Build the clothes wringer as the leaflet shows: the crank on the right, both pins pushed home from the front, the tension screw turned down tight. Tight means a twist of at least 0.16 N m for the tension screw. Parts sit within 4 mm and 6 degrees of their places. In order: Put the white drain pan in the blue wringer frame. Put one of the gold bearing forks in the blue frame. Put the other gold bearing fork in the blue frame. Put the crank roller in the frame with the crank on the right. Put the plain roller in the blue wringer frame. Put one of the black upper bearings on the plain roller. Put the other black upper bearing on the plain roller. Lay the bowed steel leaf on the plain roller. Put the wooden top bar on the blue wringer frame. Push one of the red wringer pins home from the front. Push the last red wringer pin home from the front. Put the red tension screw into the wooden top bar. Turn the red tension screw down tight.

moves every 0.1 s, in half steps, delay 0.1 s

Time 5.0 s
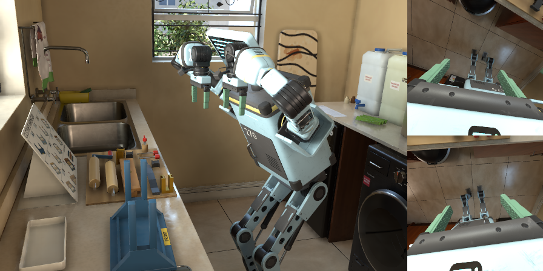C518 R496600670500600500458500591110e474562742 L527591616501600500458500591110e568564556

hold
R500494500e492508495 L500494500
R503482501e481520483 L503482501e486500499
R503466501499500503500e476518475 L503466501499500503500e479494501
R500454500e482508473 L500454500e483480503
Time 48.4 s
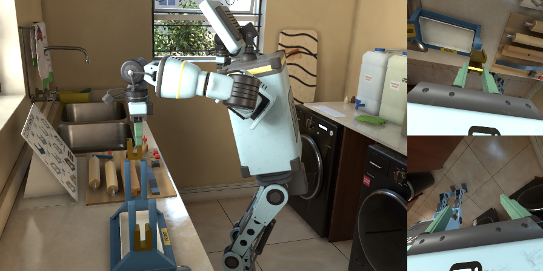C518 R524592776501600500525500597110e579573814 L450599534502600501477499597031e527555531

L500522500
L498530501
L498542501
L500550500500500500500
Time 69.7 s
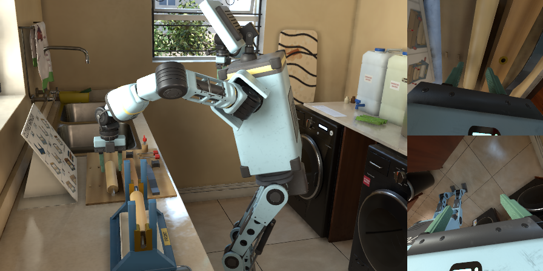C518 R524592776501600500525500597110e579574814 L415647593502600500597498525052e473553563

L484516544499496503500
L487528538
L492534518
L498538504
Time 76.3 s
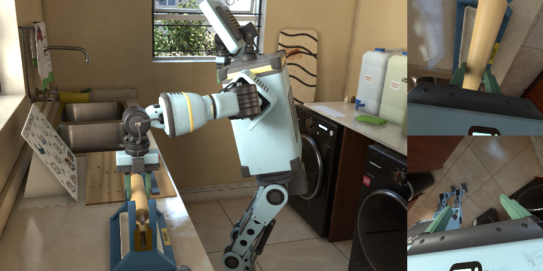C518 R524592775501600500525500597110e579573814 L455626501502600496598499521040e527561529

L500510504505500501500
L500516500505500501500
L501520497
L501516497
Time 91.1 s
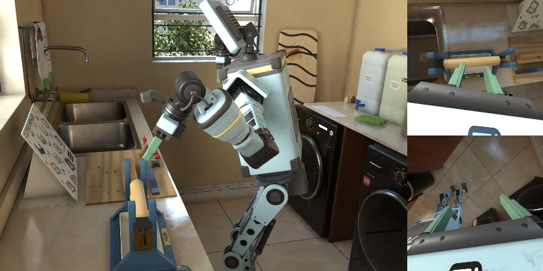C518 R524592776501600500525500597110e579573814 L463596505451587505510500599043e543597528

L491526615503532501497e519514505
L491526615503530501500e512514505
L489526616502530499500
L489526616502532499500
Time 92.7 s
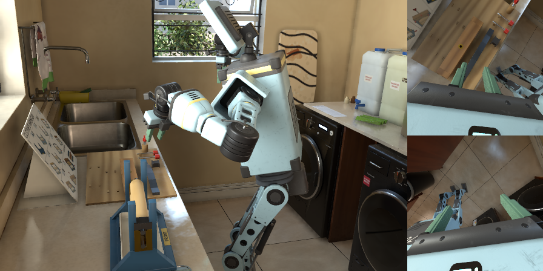C518 R524592776501600500525500597110e579574814 L453617602474587542584499555037e519587529

L494526611501530502500
L494526611501530502500
L492536605502528499500
L492554593502524499500
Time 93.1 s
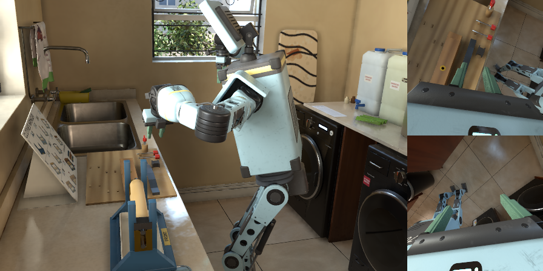C518 R524592776501600500525500597110e579574814 L452622626484587546594499535037e498574536

L496576568502518499500
L499592533e455488534
L499590510501502502500e473492521
L500572500e481498516
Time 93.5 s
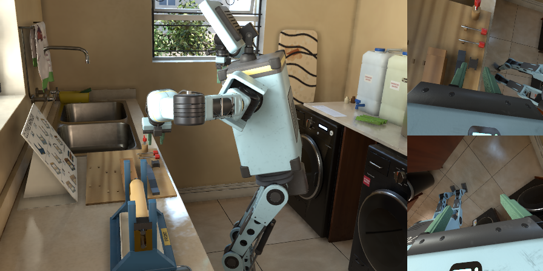C518 R524592776501600500525500597110e579573814 L451639638489587548597498525037e486570544

L502546499
L500518500
L500504500
hold
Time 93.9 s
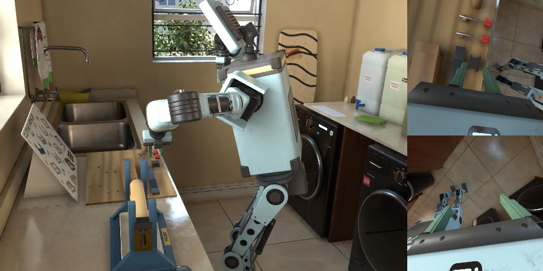C518 R524592776501600500525500597110e579573814 L451647637488587548597499525037e485571545

hold
L500516500e492494510
L498530501e487490510
L498530501e487496513
L501526502500502500500
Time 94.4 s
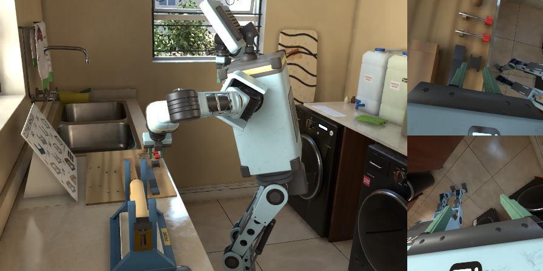C518 R524592776501600500525500597110e579574814 L451651638489587548597499525037e482570547

L500520500
L502522499e491498508
L500518500e490494511
L498516501e491492508
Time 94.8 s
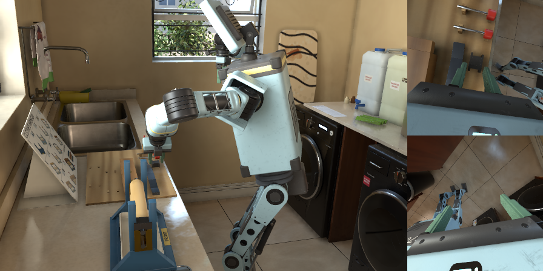C518 R524592776501600500525500597110e579573814 L451656638489587548597499524037e480570549

L500510500e494494506
hold
hold
L500500500500500500463
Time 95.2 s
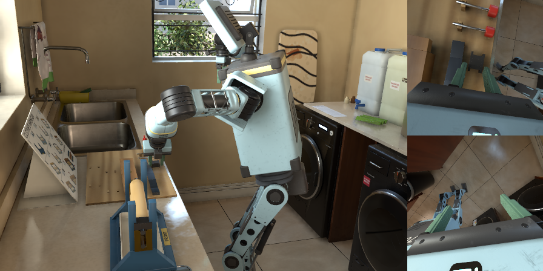C518 R524592776501600500525500597110e579573814 L451658638489587548597499524037e480569550

hold
hold
hold
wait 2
L500474500
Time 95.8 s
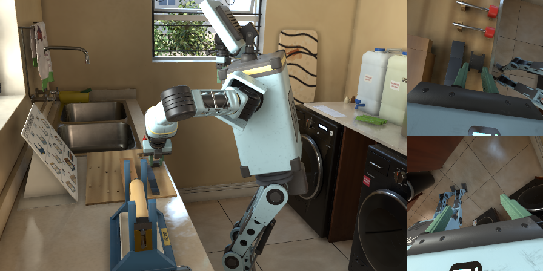C518 R524592776501600500525500597110e579573814 L451658638489587548597499524030e479569550

L499448494500496500500
L500440465500484500500
L500446433500472500500
L499448417502464499500
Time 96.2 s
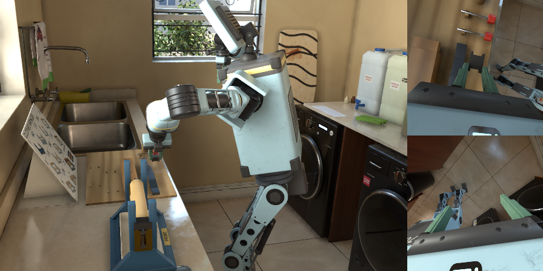C518 R524592776501600500525500597110e579573814 L451648633485587547595499532030e491569541

L499450412501462497500
L497452413499462498500
L497450413498460501500e597596468
L498450410498460501500e582586486
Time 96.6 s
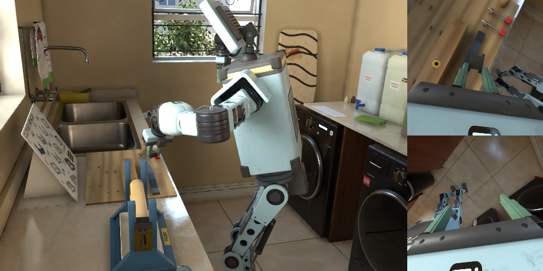C518 R524592776501600500525500597110e579573814 L451636614473587542582498557030e514588530

L497452409499460498500e569572494
L497452409499462498500e556556500
L497450409498462501500e546542503
L499450408498460501500
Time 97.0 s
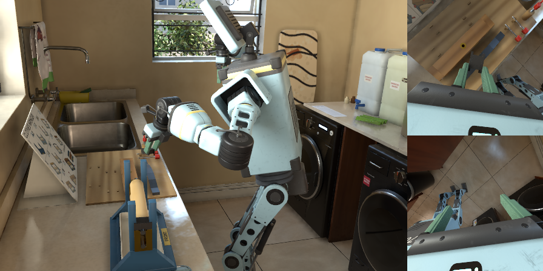C518 R524592776501600500525500597110e579573814 L450626595463587532563498578030e527601529

L498452406499460498500
L498450406499460498500
L499450408499460498500
L498450406498460501500
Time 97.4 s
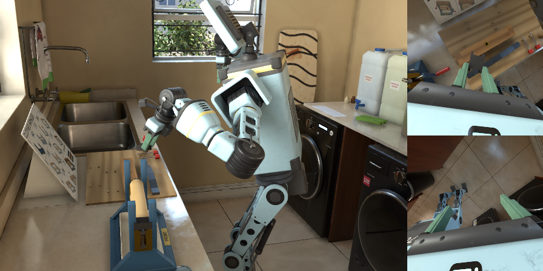C518 R524592776501600500525500597110e579573814 L451615575456587520538498593030e532606530

L499450405498460501500
L499450405499460498500e501488495
L500448407499460498500e496478493
L500448407498460501500
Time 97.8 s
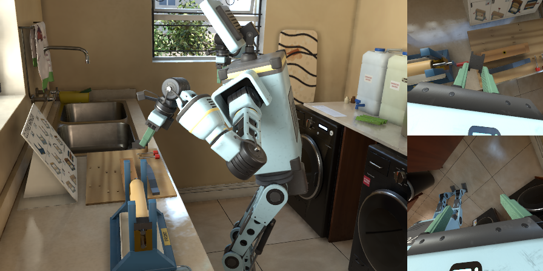C518 R524592776501600500525500597110e579574814 L451605555452588506510498600030e532604530

L500454409498460501500e494474494
L499480419499464498500e512480493
L500512433497470499500e520496498
L500536461498484501500e527516503
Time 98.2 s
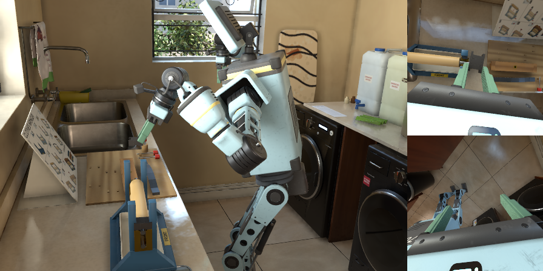C518 R524592776501600500525500597110e579573814 L451598537453588493482499598030e533601529

L499544487
L499526498
L501510502
hold
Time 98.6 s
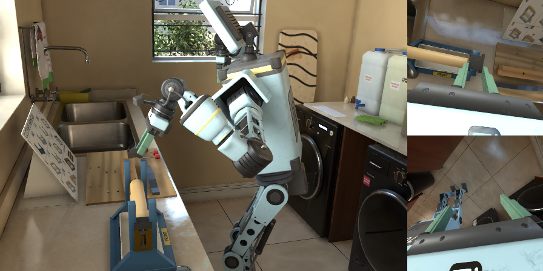C518 R524592776501600500525500597110e579574814 L452606534453588490478499598030e537604530

L500500500
L500502500500498500500
L501506497
L501510497501498502500
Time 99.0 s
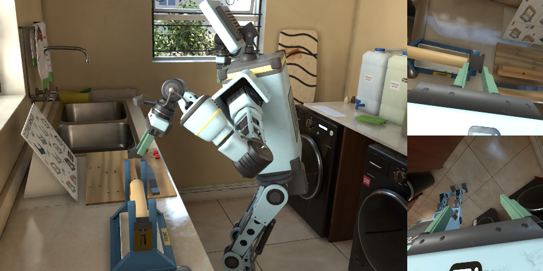C518 R524592776501600500525500597110e579574814 L452606534453588490477499597030e537605530

L501514497
L502518499
L500522500
L500524500
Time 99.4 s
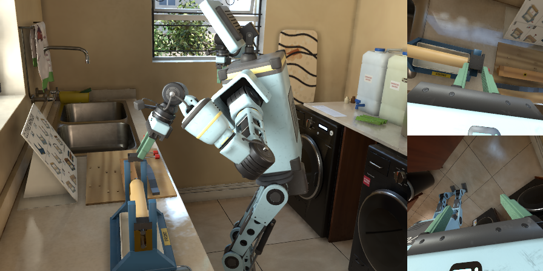C518 R524592776501600500525500597110e579574814 L452609533453588490477499597030e539607530

L500536500
L500546500
L500550500
L498548501
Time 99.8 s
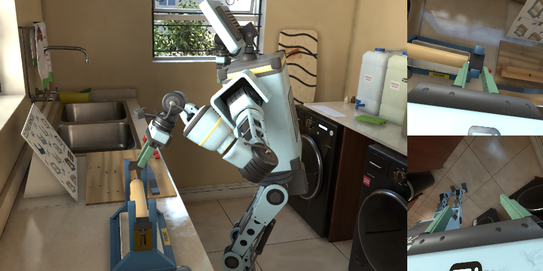C518 R524592776501600500525500597110e579574814 L452618533453588490477499597030e543610532

L500540500
L501528502
L501514502
hold
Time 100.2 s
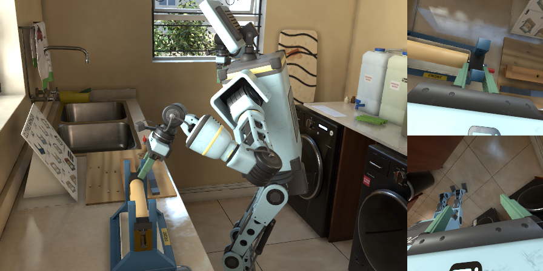C518 R524592776501600500525500597110e579574814 L452626534453588490477499597030e545613533

hold
L500500500500500500513
hold
hold
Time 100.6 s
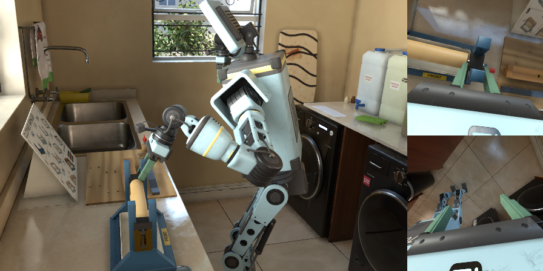C518 R524592776501600500525500597110e579574814 L452626534453587490477499597043e545613533

hold
L500494500
L500470500e489482493
L500440500
L500414500
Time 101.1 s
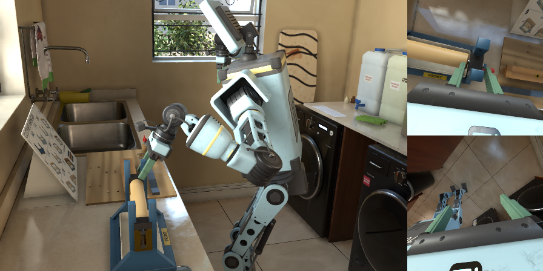C518 R524592776501600500525500597110e579574814 L452621534453587490477499597043e543610532

L499402503499502498500
L498414520497512495500
L498440536495522491500
L500484547494530490500
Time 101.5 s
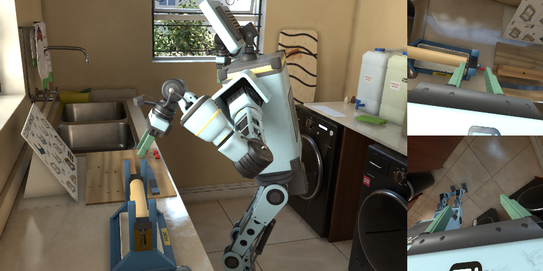C518 R524592776501600500525500597110e579573814 L451602536454588492483501599043e533602529

L500522551493534488500
L499542554493536488500
L499544554494536490500
L499544554494534490500e499490498
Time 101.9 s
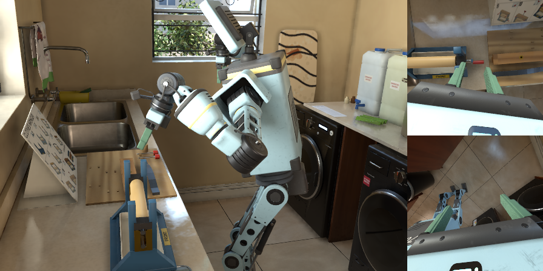C518 R524592776501600500525500597110e579574814 L451607548460592498509506599043e532601529

L499544554493534488500
L500546556493536488500
L501546553493536488500
L501544553495534487500
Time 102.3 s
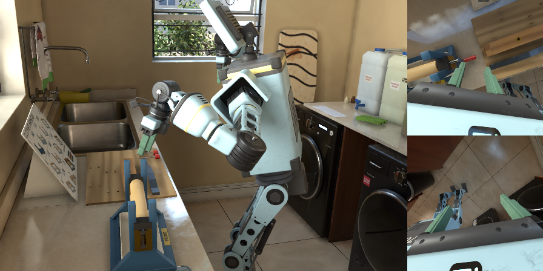C518 R524592776501600500525500597110e579573814 L451617559469595503535509593043e530597528

L501544553496534489500
L501544553494534490500
L500544551493536488500
L500544551493536488500
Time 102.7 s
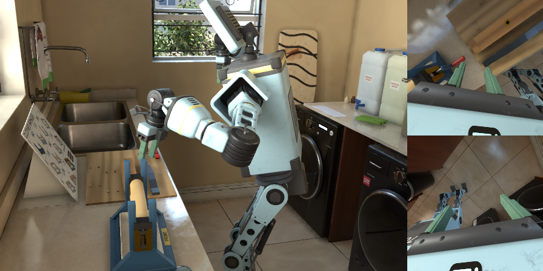C518 R524592776501600500525500597110e579573814 L451626571478597505559509580043e524593528

L500544551493534488500
L502544550494534490500
L502544550496534489500
L503544552495534487500
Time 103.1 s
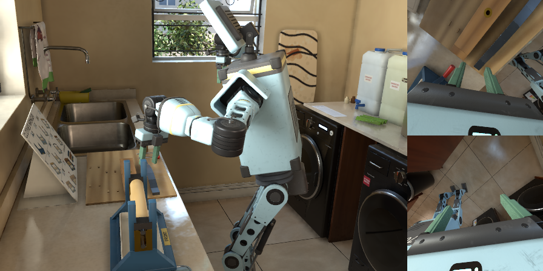C518 R524592776501600500525500597110e579573814 L452636582488599504578507562043e514585530

L500542551493534488500
L499542549494534490500
L500540547494532490500
L500530535495526491500
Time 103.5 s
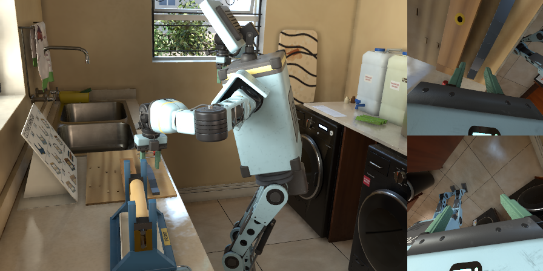C518 R524592776501600500525500597110e579573814 L451645593498600501592501539043e499576535

L500520523497518495500e466490520
L500510512
L500504504
hold
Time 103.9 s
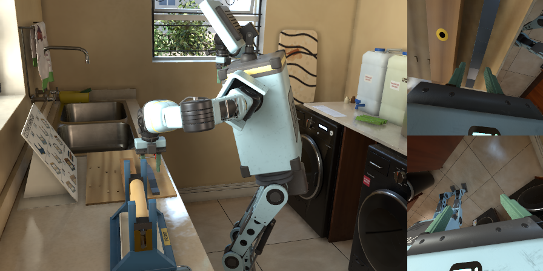C518 R524592776501600500525500597110e579573814 L451649597502600499596499529043e495575538

hold
L494498522
L489498544
L485498553
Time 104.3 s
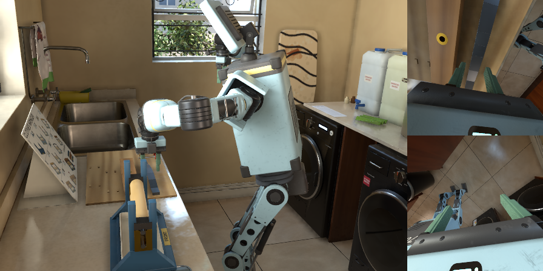C518 R524592775501600500525500597110e579573814 L450649602501600499596499529043e490572541

L487500552502500499500
L488508539
L494520525
L499530510e482492517
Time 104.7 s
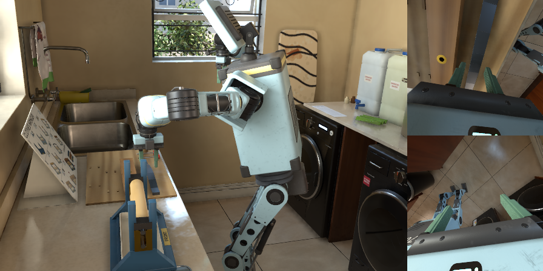C518 R524592776501600500525500597110e579573814 L448651610502600500596499529043e482569548

L499530503
L500516500
hold
hold
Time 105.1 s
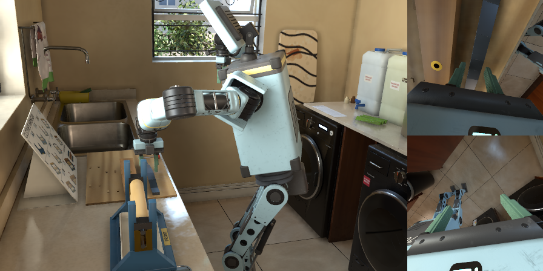C518 R524592776501600500525500597110e579573814 L448655611502600500596499529043e481568549

L500500500500500500460
L498500501500500500460
L498500501500500500462
L500500500
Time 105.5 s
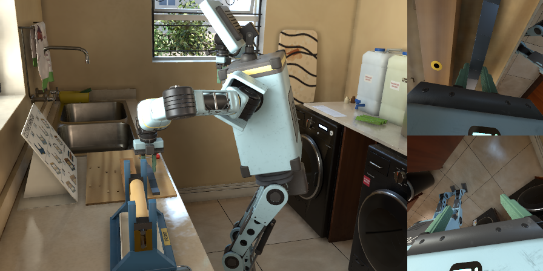C518 R524592776501600500525500597110e579573814 L448655611501600500596499529027e480568549

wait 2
L500474500
L500446500
L500418500
L500402500
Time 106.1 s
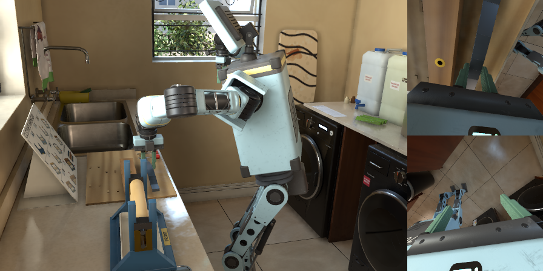C518 R524592776501600500525500597110e579573814 L447647611501600500596499529027e483565548

L498392501e520476491
L500390500
L501392497
L500392493
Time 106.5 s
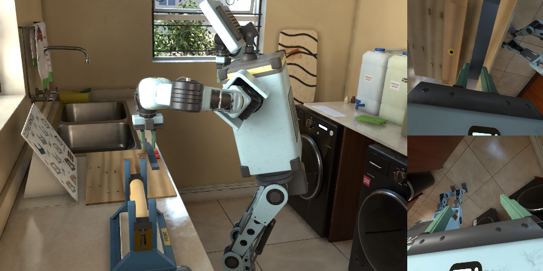C518 R524592776501600500525500597110e579573814 L447624611502600500596498529027e487559546

L501396478
L504400463500502500500
L505414441e534506475
L504430421e535524470
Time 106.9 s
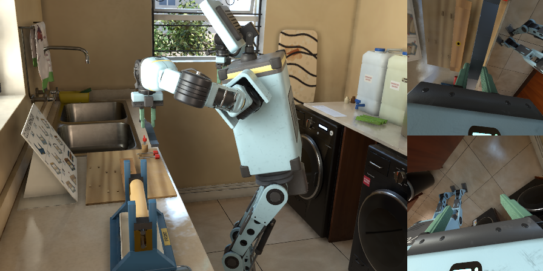C518 R524592776501600500525500597110e579573814 L448602605501600501596498528027e494557543

L505454406
L507472398500502500500
L508490393
L507498398
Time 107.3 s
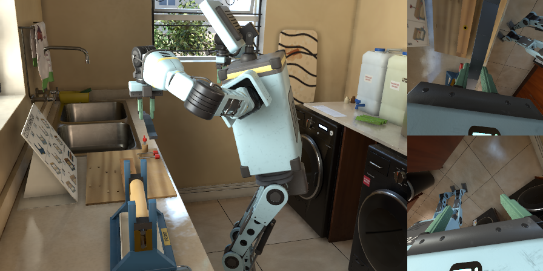C518 R524592776501600500525500597110e579574814 L449594584502600501596498527027e503567535

L504502428498500501500
L502502460
Re500502500 L500500477497500499500e511500496
L501498478e514494496
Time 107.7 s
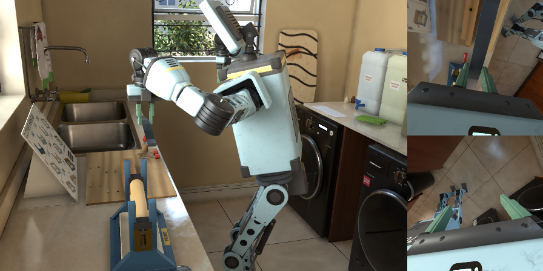C518 R524592775501600500525500597110e579574814 L451594571502600501596498527027e507572532

L501498478
L502502476
L500502477
L501498478
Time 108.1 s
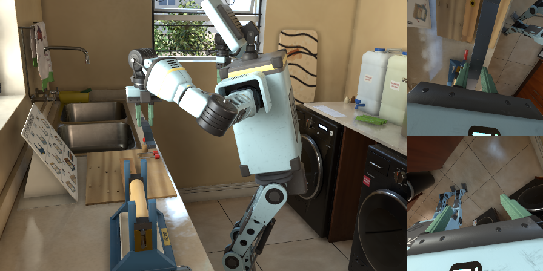C518 R524592775501600500525500597110e579573814 L451595566502600501596498526027e510573531

L504498479e511502496
L504498475500502500500e520490495
L504496460e537472492
L506492448e553448492
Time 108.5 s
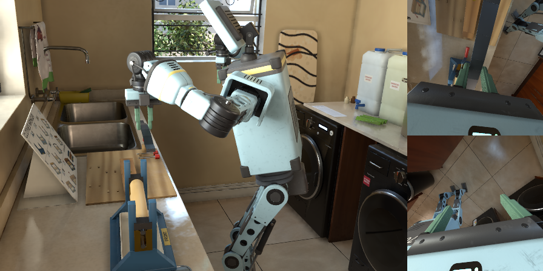C518 R524592776501600500525500597110e579574814 L450595563502600500597498525027e513571530

L507502445e554446496
L505500446e545448501
L505500430498502501500e544442507
L506500408e548434511
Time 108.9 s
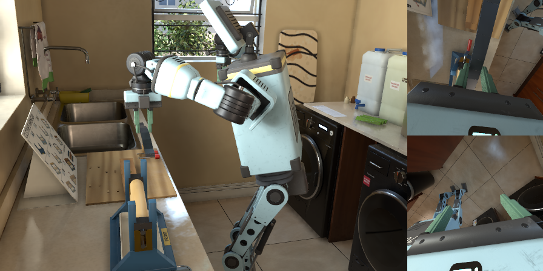C518 R524592776501600500525500597110e579574814 L452595550502600501597498524027e524559530

L507500394e534456510
L509500390e518484503
L508502393500502500500e506502499
L507500394e496506498
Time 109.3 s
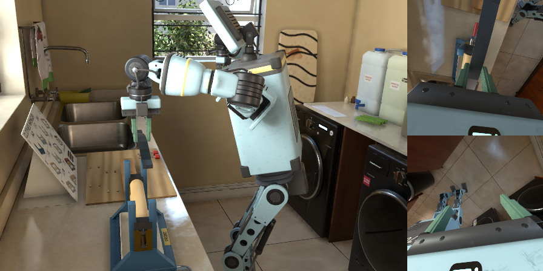C518 R524592776501600500525500597110e579574814 L454596527502600501597498523027e529553531

L507504394497502499500
L507504394497502499500
L506506396
L505510402
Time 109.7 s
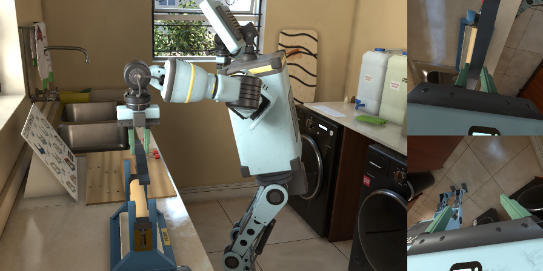C518 R524592776501600500525500597110e579574814 L455597504502600500598498522027e525557531

L504526437
L503540473
L500528496
L499508503500502500500
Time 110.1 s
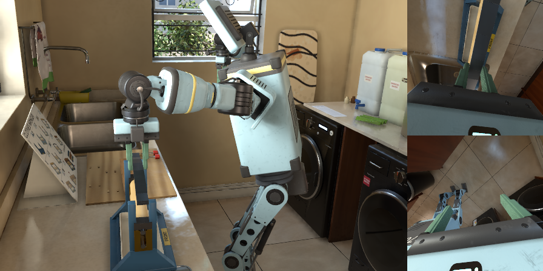C518 R524592775501600500525500597110e579574814 L456603492502600500598498522027e522560530

hold
hold
L497500523
L493502544497498499500
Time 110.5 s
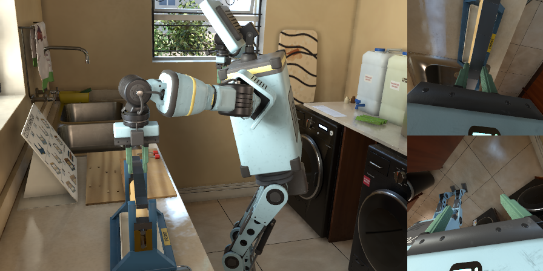C518 R524592776501600500525500597110e579574815 L456604493502600500598498521027e523560530

L493508546
L495514538499500498500
L497520523
L500524507500500500500
